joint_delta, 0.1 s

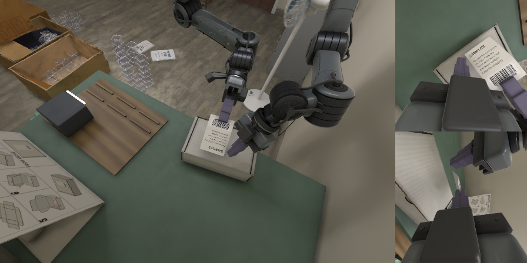R joints -10 -3 -55 97 68 -10 -98, 436 -34 1004, 93 -21 -30, 29 -6 95, 0. L joints 28 3 -22 79 -77 -62 44, 529 4 974, 22 -35 -91, -84 -54 1, 0. Torso joints 581. Base. Camera 770 -116 1457, -52 2 -85, -10 99 8

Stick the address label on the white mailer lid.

R500501500502499499500499
